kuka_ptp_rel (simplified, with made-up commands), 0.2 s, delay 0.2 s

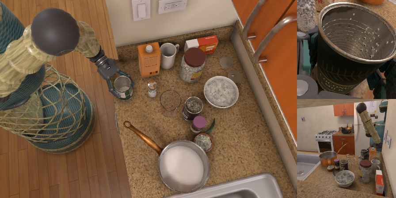R joints 138 14 27 139 74 90 -13, 570 -280 56, 46 -78 -42, -86 -50 0, 73. Torso joints 581. Camera 576 -757 1087, 8 36 -93, 97 -22 0

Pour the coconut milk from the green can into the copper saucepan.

GRIP(68.3)
